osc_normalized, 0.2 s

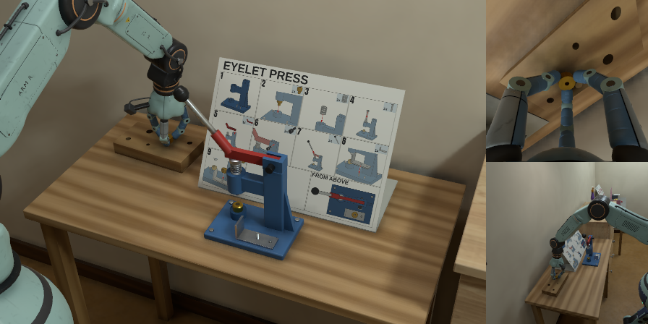R 590 -82 832, 13 14 -98, 97 20 16, 22, tips 0 -19 147, 17 9 147, -16 9 147. Base. Camera -668 -692 1748, 77 26 -59, 29 -96 -4

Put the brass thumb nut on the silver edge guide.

[0.000, 0.000, 0.000, 0.000, 0.000, 0.000, 0.93, 0.000, 0.020, -0.010, -0.026, -0.019, -0.016, 0.021, -0.015, -0.010, 0.000, 0.000, 0.000]
